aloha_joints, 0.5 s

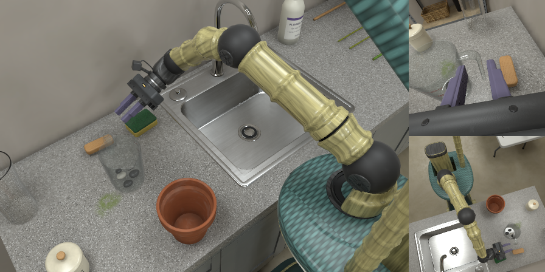R joints -12 63 -6 72 82 70 51, 663 299 1077, 0 90 -43, 100 -1 -3, 30. Torso joints 812. Camera -103 558 1911, 51 -37 -78, -61 -79 -2
[-0.216, 1.101, -0.106, 1.253, 1.425, 1.214, 0.890, 0.27, 0.812]

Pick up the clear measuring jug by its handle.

[-0.231, 1.172, -0.083, 1.215, 1.444, 1.173, 0.859, 0.27, 0.812]
